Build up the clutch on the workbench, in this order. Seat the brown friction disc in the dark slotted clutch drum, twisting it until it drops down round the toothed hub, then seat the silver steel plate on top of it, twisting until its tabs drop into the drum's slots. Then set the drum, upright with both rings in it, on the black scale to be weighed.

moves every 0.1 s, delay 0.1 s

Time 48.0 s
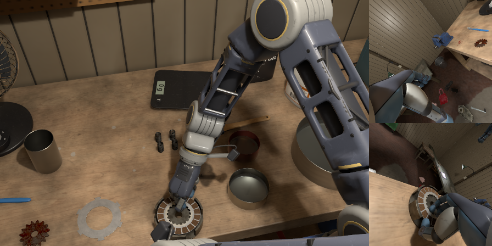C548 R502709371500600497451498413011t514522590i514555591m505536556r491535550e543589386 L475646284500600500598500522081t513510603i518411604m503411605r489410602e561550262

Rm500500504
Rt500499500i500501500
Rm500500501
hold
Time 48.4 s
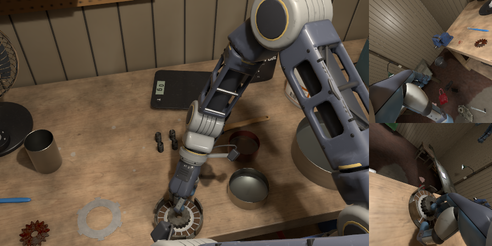C548 R502709371500600497451498413020t513516591i514562591m505536562r491534556e543589386 L475646284500600500598500522081t513510603i518411604m503411605r489410602e561550262

hold
R499487499
R496473498500501501500
R487463496500504501500
R475461493500507500500
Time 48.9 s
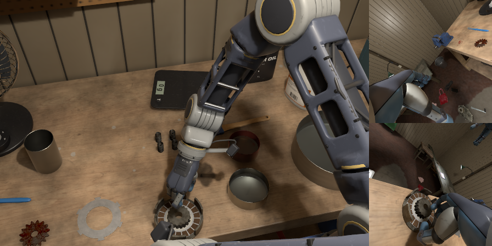C548 R500702370499600497450497414020t513517591i514562591m505536562r491534556e544585383 L475646284500600500598500522081t513510603i518411604m503411605r489410602e561550262

R462471489501508500500
R453484487501509500500
R449493486500509500500e472504486
R448497487500509500500e470508486
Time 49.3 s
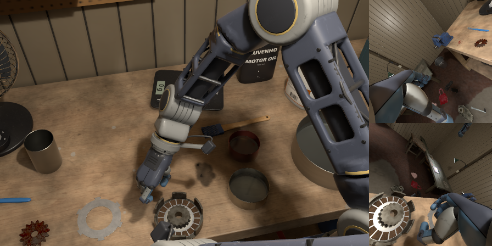C548 R482691366499600498439498421020t513517591i514562591m505536562r491534556e540577375 L475646284500600500598500522081t513510603i518411604m503411605r489410602e561550262

R448499487500508500500e471511487
R448500486501508501500e471513487
R449505486501509501500e470516487
R451513488501509501500e469522488
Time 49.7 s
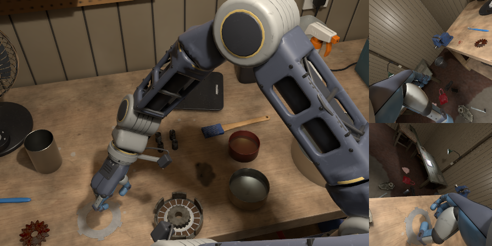C548 R459692360499600499430499429020t513517591i514562591m505536562r491534556e527582369 L475646284500600500598500522081t513510603i518411604m503411605r489410602e561550262

R459524490500508501500
R469531491500507501500 L501499500
R482528495
R492520497501502500500
